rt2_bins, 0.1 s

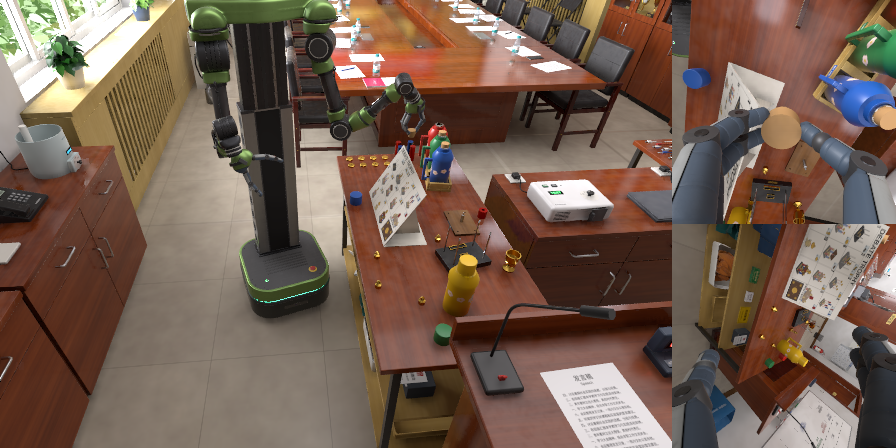R 459 -124 357, 25 76 -60, -29 65 70, 126, tips 0 -75 146, 12 74 147, -12 74 147. L 256 607 336, 0 0 -100, 2 100 0, 27, tips 0 22 144, 12 -22 146, -12 -24 146. Base. Camera 1825 -389 1217, -73 29 -62, 36 93 1

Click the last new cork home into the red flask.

0 128 128 128 128 128 128 0 128 128 128 128 128 128 128 128 128 117 143 129 128 128 139 229 128 128 128 128 128 128 128 128 128 128 128 128
